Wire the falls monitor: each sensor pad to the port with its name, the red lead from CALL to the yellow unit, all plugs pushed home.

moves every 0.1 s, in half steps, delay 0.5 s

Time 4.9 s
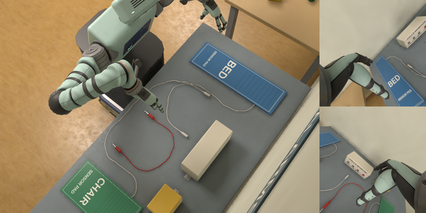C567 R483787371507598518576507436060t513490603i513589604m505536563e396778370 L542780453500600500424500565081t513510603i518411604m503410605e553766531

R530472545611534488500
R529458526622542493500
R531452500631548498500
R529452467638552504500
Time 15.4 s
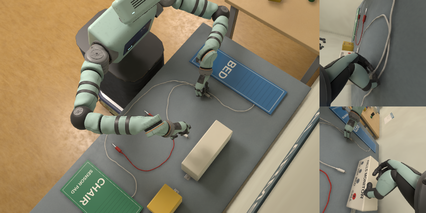C567 R508825350508598482591500541013t514521591i514558592m505536563e413794361 L539872418534590473562500578001t514472591i515452592m505464562e563844515

Lt501494498i501505498m500500497
L500496502m500500497
L500484502t501493497
L498468500i501506497m500500497
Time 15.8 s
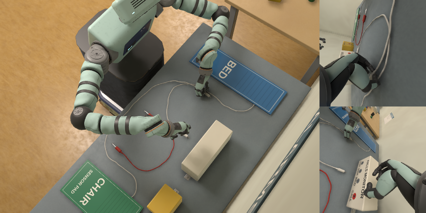C567 R508825350508598482591500541013t514521591i514558592m505536563e413794361 L539872418534590473562500578002t514473590i515453591m505464561e563844515

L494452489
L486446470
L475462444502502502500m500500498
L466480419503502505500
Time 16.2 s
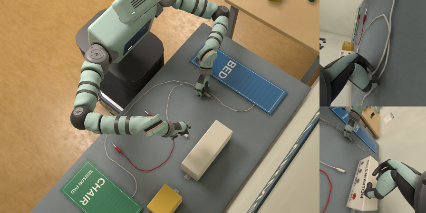C567 R508825350508598482591500541013t514521591i514558592m505536563e413794361 L539871418534590473562500579001t514472591i516453592m505463558e563843514

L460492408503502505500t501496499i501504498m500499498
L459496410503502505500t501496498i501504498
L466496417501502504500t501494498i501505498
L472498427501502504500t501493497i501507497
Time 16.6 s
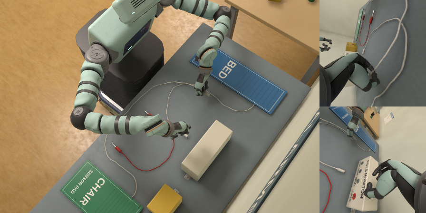C567 R508825350508598482591500541013t514521591i514558592m505536563e413794361 L536862411533590474562500578000t515469589i516456590m505464555e563838505

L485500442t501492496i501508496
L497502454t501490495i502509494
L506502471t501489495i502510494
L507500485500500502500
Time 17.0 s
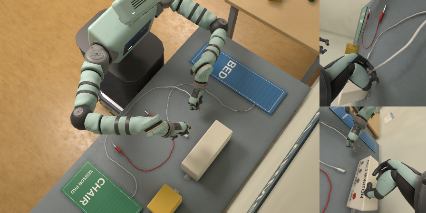C567 R508825350508598482591500541013t514521591i514558592m505536563e413794361 L528861391530593476563499577000t515467589i517458590m505463553e555835485

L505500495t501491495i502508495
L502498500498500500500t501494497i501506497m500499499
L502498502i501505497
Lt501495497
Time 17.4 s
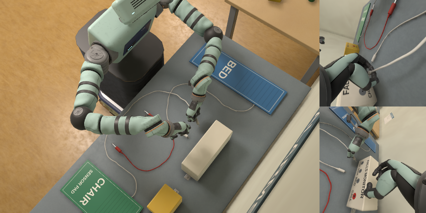C567 R508825350508598482591500541013t514521591i514558592m505536563e413794361 L526862380528593477564500577000t515466590i516459591m505463553e549834476

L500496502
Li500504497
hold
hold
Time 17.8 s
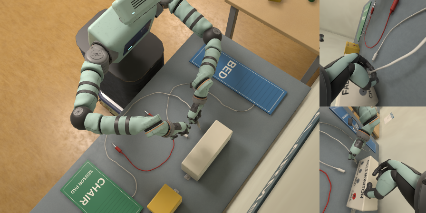C567 R508825350508598482591500541013t514521591i514558592m505536563e413794361 L527863379528593477564500577000t515467590i517459591m505462552e549834475

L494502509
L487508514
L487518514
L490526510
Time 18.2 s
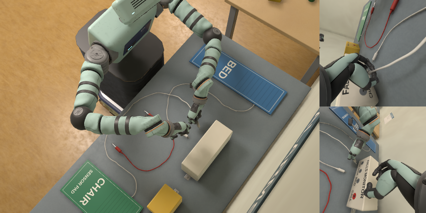C567 R508825350508598482591500541013t514521591i514558592m505536563e413794361 L527863379528593477564500577000t515467590i517459591m505462552e549834475

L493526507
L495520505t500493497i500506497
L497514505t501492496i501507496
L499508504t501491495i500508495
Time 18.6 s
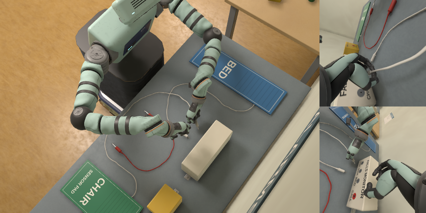C567 R508825350508598482591500541013t514521591i514558592m505536563e413794361 L526865381528593477564500577000t515467590i517458591m505462552e549836477

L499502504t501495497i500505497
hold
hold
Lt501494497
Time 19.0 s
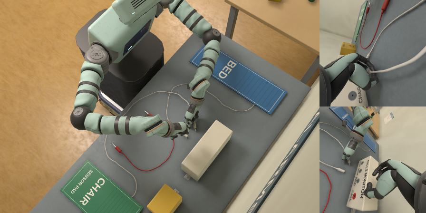C567 R508825350508598482591500541013t514521591i514558592m505536563e413794361 L524871381528593477564500577000t514466590i517459591m505462552e548839478

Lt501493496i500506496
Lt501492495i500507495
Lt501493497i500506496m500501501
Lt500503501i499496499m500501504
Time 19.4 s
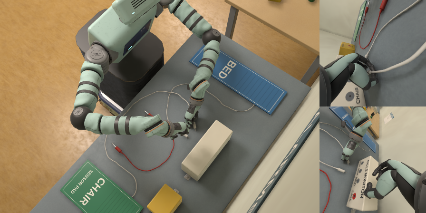C567 R508825350508598482591500541013t514521591i514558592m505536563e413794361 L524871381528593477564500577000t514466590i517459591m505462552e548840478

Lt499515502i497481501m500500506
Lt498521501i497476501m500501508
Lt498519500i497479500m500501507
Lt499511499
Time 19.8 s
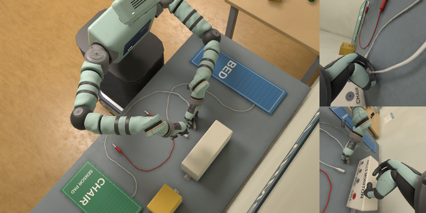C567 R508825350508598482591500541013t514521591i514558592m505536563e413794361 L524871381528593477564500577000t514466590i517459591m505462552e548840478

Lt500505499
hold
hold
hold
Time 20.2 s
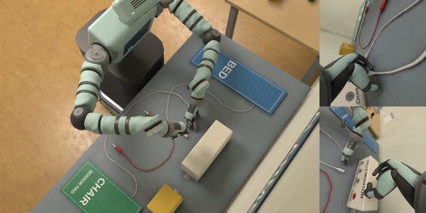C567 R508825350508598482591500541013t514521591i514558592m505536563e413794361 L524871381528593477564500577021t513484592i514437592m505464561e548840478

L500482502
L500466502
L499448504
L499436504
L500438502
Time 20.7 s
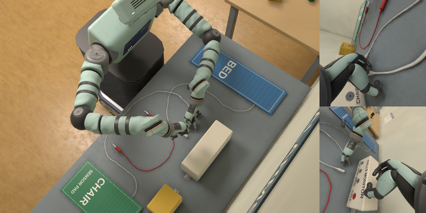C567 R508825350508598482591500541013t514521591i514558592m505536563e413794361 L524871381528593477564500577028t513489591i513432591m505464562e548840478

L500446502
L500460502
L499476504
L499486504
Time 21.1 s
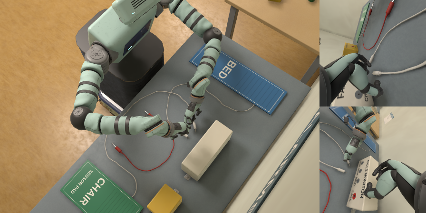C567 R508825350508598482591500541013t514521591i514558592m505536563e413794361 L524862381528593477564500577028t513489591i513432591m505464563e550834477

hold
L500494502
hold
hold
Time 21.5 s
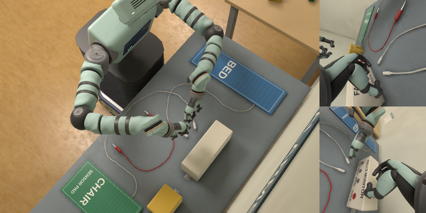C567 R508825350508598482591500541013t514521591i514558592m505536563e413794361 L524853381528593477564500577028t513489591i513432591m505464563e550829476

L499498504
hold
hold
L500498502500506500500t501498500i500503500
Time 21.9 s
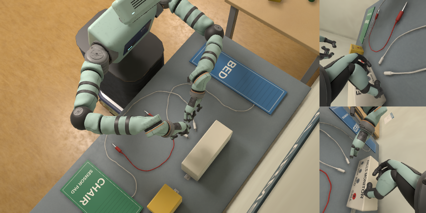C567 R508825350508598482591500541013t514521591i514558592m505536563e413794361 L524853381528593477564500577028t513489591i513432591m505464563e550828475

L500500502500512498500t501495500i501508501
L499504504498518498500i500505501
L499508504498524500500t500496500i500505500
L500510502496532499500t500498500i500504500
L500512502496536497500
L500514502496536497500t500499500
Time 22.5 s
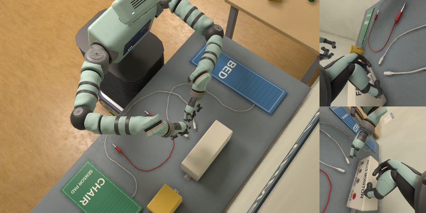C567 R508825350508598482591500541013t514521591i514558592m505536563e413794361 L524853381527593476567500574025t513487591i513435591m505464563e550829475

L500512502496536497500t500497500i500501500
L500512502496536497500t500499499i500502499
L502512502496534499500t501496499i501505498m500500498
L500514502496530499500t500499500i500501500m500499500
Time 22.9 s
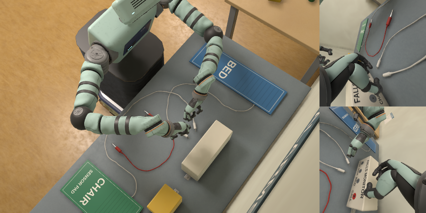C567 R508825350508598482591500541013t514521591i514558592m505536563e413794361 L524856381522592468582500557018t513483591i514441592m505464563e549832475

L500518502498526500500t501496499i501503499m500500499
L500526502498522500500t500500501i499497501m500500501
L502534502498518500500
L501534504498512498500i499497501
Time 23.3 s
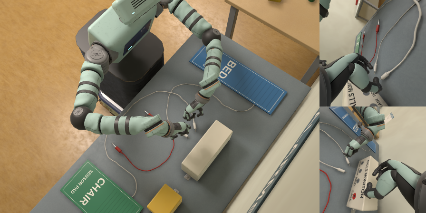C567 R508825350508598482591500541013t514521591i514558592m505536563e413794361 L524859380513591461595500533015t513481590i514443591m505464562e547834473

L499532504i500499500
L499524504500500500500
L499514504
L500504502
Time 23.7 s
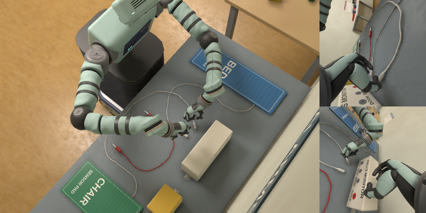C567 R508825350508598482591500541013t514521591i514558592m505536563e413794361 L524866380506590457599500516013t514479591i514443591m505464562e543837471

hold
hold
L499496504t501497499i500503500
L499494504t501495499i501505500
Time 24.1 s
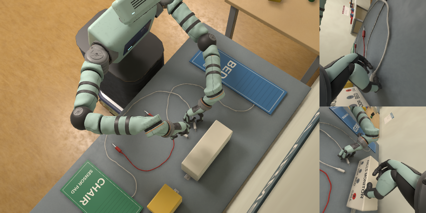C567 R508825350508598482591500541013t514521591i514558592m505536563e413794361 L524872380506590457599500513014t514480591i514442591m505464562e542840471

Lt501495500
Li500505500
Li500505500
Lt500499500i500505500
Lt500498500i501505500
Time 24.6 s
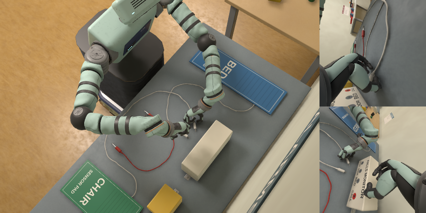C567 R508825350508598482591500541013t514521591i514558592m505536563e413794361 L524872380506590457599500514011t514477590i514444591m505464562e542840471

Lt500497500i501505500
Lt500497500i501505500
Lt500496500i500505500
Lt500496500
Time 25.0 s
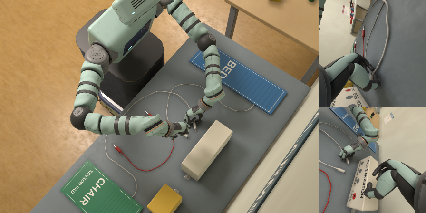C567 R508825350508598482591500541013t514521591i514558592m505536563e413794361 L524872380506590457599500514005t515474591i515450592m505464562e542840471

L500494502t500497498i500503498
L500482502t501492495i502508495m500500498
L499468504500496500500t502488493i503512492m500500497
L499460504500488500500t502487493
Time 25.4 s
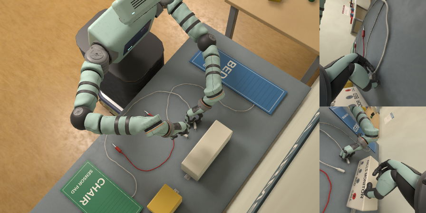C567 R508825350508598482591500541013t514521591i514558592m505536563e413794361 L524872380506590457599500514000t515471591i516455592m505464562e542840471

L502460502502478500500t501492496i502508495m500500497
L502470502504470501500t500495498i501505497
L502482502504464501500m500500497
L504490501502464502500
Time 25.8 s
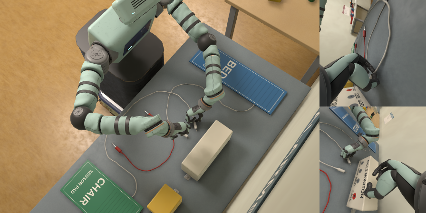C567 R508825350508598482591500541013t514521591i514558592m505536563e413794361 L524868380506590457599500515000t515470590i516456592m505464561e543838471

L504494501502464502500m500500497
L504496501504464503500
L502494500504464503500
L502496500502466500500m500499498
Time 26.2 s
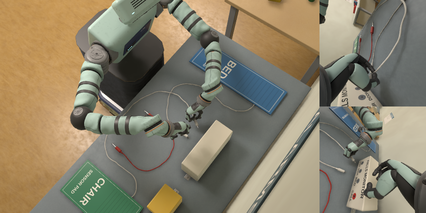C567 R508825350508598482591500541013t514521591i514558592m505536563e413794361 L525863380515591462593499536000t515470590i516456592m505463558e546836473

L504496501502470500500
L504496501502476502500
L502498500500482502500
L502498500500488500500
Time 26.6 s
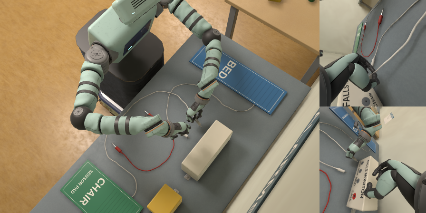C567 R508825350508598482591500541013t514521591i514558592m505536563e413794361 L526862380523593470580500560000t514470590i516456592m505463555e548835475

L502498502502492500500
L502498502
hold
hold
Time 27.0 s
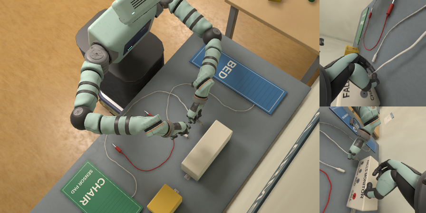C567 R508825350508598482591500541013t514521591i514558592m505536563e413794361 L527862379527593475567500574000t514470590i516456592m505462553e548834475

hold
hold
hold
hold
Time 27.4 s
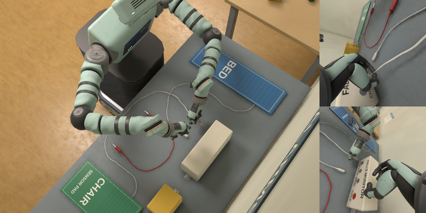C567 R508825350508598482591500541013t514521591i514558592m505536563e413794361 L527863379528593477565499576000t514470590i516456592m505462553e548834475

L507498497
L516502493
L519504490
L517502489
L512498492498498500500
L509496498
L506496499
L507496497
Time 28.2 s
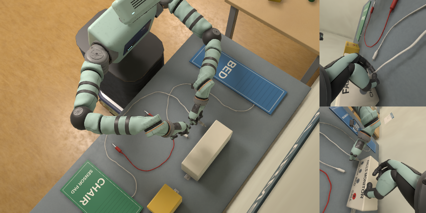C567 R508825350508598482591500541013t514521591i514558592m505536563e413794361 L530863377528593477565499576000t514470590i516456592m505462553e547834474

L505496497
L505496497500500500500
L504494499504498503500
L502492498507496507500
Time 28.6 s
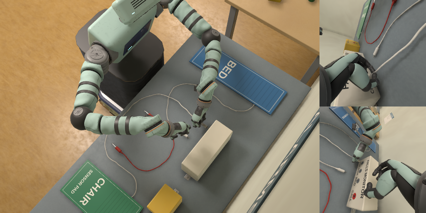C567 R508825350508598482591500541013t514521591i514558592m505536563e413794361 L532864375528593477564500577000t514470590i516456592m505462553e547834473

L502490498506494509500t501494497i501506496
L505492497506494509500t501492497i502507496
L507492497507496507500t501491496i502508495
L505492497507496507500t501490495i501510494
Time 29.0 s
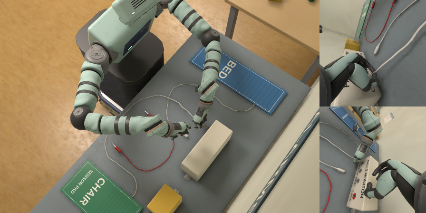C567 R508825350508598482591500541013t514521591i514558592m505536563e413794361 L533864374527593477564500577000t514470590i516456592m505462553e546833472

Lt500489494i499510493
Lt501488494i502512492
L506498501
hold
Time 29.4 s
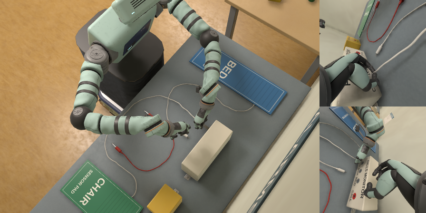C567 R507825350508598482591500541013t514521591i514558592m505536563e413794361 L534863373522596483561500579000t516470590i519456592m505462553e544831469

hold
hold
L508498502t501486492i503514490
L513500499t501485491i503515489
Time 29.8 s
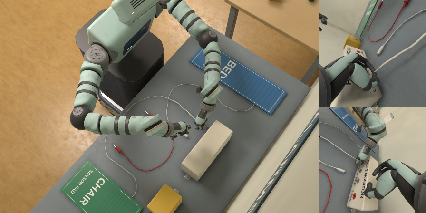C567 R507825350508598482591500541013t514521591i514558592m505536563e413794361 L534862373520597486560499580000t516469590i516456592m505462553e543830468

L515498497
L517498497
L519498496
L519498496
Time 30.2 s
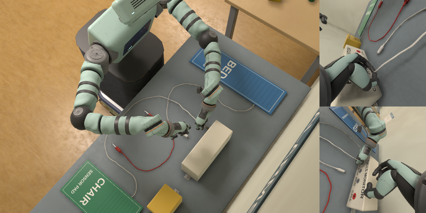C567 R508825350508598482591500541013t514521591i514558592m505536563e413794361 L534862373520597486560499580000t516469590i516456592m505462553e543830468

L515500497
hold
hold
hold
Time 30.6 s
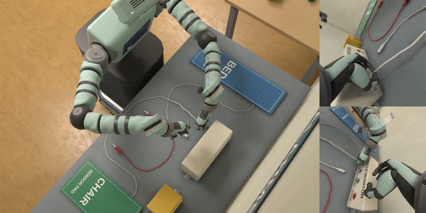C567 R507825350508598482591500541013t514521591i514558592m505536563e413794361 L535863372520597486560499580000t516469590i516456592m505462553e542829467

L510498502
L505498503
L501498504
L497496505
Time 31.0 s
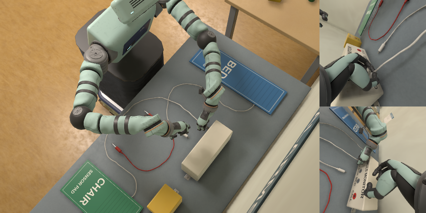C567 R507825350508598482591500541013t514521591i514558592m505536563e414794361 L536862372520597486560500580000t516469590i516456592m505462553e542829467

hold
hold
Li503514490
Lt501491495i502508493m500500502
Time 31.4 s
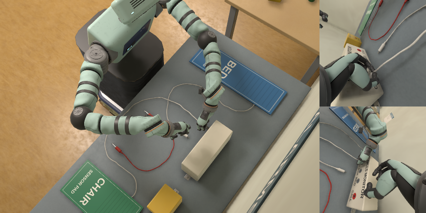C567 R508825350508598482591500541013t514521591i514558592m505536563e414794361 L536862372520597486560499580000t516469590i516456592m505462553e542829467

Lt500501500i500496498m500501506
Lt499509502i498487500
L499496504t499511502i498486500m500501507
Lt499511502
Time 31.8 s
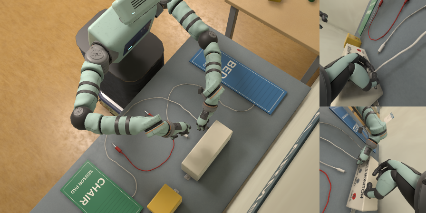C567 R508825350508598482591500541013t514521591i514558592m505536563e413794361 L536862372520597486560499580000t515469590i516456592m505462553e542829468

Lt500504499m500500503
Li500499500
R499498504 L499494506t500499499
R500506510498494500500 L496484507
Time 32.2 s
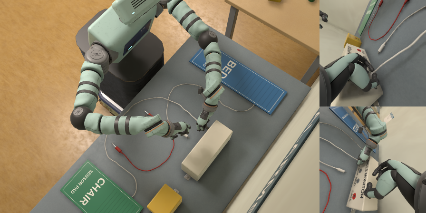C567 R508825350508598482591500541013t514521591i514558592m505536563e413794361 L536862372520597486560499580008t514475591i515446591m506464559e542829468

R500516518495490497500 L494472509
R501532527491484494500e497512495 L490454510500498502500
R501546535489476494500e499516496 L489438516500496502500
R503556544488472491500e495524495 L492424521502486500500
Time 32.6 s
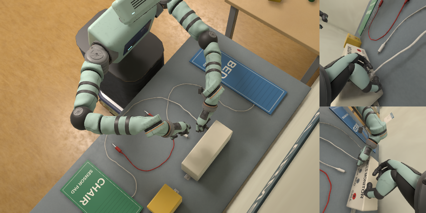C567 R508826350508598482591500541013t514521591i514558592m505536563e413794361 L535862372520597486560499580014t514479590i514441591m505464562e543829468

R502564547486470489500e499530494 L497418526502478502500
R503560546488470489500 L501420527501472504500
R502552541489472492500 L503428525501470504500
R501544535491478492500 L506438522500472502500
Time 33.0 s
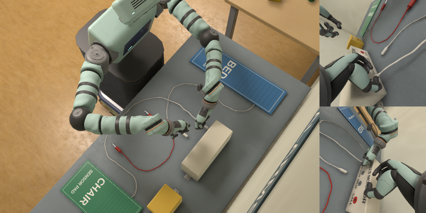C567 R508833355514596477585500552013t514521591i514558592m505536563e411796361 L534853374519597486559500581014t514479590i514441591m505464562e545825469

R500534529493482493500 L504446519500476502500
R502522519495488495500 L503454517502480502500
R501512513496494497500 L501464515502484502500
R500504508500496498500 L502476511500490500500
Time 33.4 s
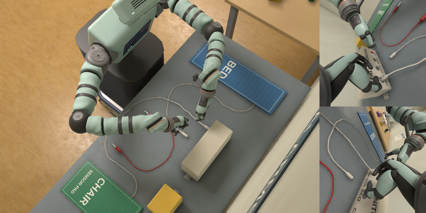C567 R509846364527592473572500570013t514521591i514558592m505536563e410802360 L534837379520598491542500591014t514479590i514441591m505464562e549816472

L500484508500494500500
R500498502500500500500 L501490506
hold
hold
